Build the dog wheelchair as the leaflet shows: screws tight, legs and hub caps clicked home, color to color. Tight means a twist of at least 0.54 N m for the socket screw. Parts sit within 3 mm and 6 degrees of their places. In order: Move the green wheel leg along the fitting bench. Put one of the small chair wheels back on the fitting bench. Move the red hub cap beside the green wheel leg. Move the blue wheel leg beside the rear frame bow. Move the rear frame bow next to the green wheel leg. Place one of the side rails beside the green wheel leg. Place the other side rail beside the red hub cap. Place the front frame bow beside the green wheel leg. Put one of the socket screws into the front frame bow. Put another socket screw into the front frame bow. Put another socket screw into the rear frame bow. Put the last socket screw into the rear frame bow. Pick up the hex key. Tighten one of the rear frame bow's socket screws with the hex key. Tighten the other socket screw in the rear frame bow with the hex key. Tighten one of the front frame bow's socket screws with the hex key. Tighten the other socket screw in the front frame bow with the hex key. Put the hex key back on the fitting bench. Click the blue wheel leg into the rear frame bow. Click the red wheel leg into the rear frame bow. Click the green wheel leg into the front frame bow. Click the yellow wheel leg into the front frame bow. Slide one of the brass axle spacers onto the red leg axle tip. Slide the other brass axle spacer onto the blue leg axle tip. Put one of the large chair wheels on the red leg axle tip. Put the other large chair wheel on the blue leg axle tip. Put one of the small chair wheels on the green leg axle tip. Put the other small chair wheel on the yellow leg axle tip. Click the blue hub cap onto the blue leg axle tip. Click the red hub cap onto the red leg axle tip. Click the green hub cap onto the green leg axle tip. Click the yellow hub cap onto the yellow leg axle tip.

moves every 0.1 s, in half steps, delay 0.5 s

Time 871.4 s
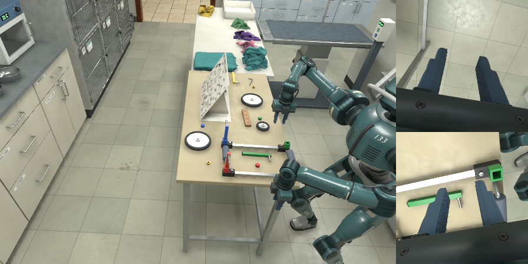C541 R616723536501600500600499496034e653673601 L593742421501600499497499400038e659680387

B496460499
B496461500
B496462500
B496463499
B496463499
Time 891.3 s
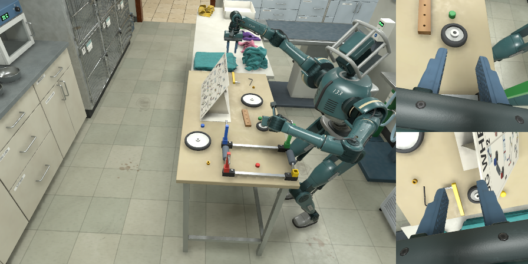C541 R559689668500600500400500503038e627663664 L604719528516557581598499481038e662689449

hold
R497500500
hold
hold
hold
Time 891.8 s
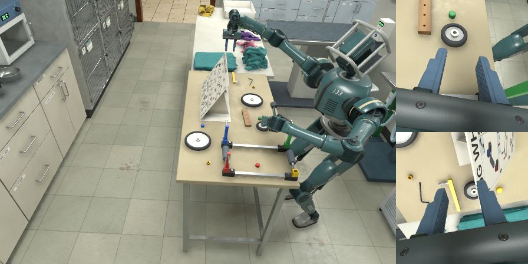C541 R558689669500600501400500504038e627663664 L604719528516557581598499481038e662689449

B499499500
B497496500
B494490500
B491484500
B487479500
B484475500
B481470500
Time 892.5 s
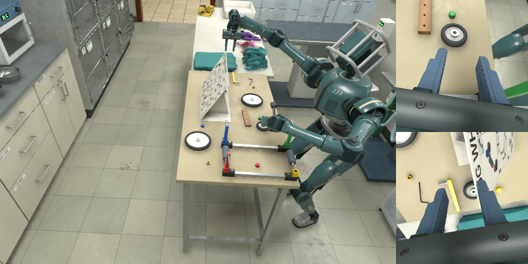C541 R558689669500600501400500504038e627663664 L604719529516557581598499481038e662689450

B480467500
B478465500
B478465500
B477464500
B478465500
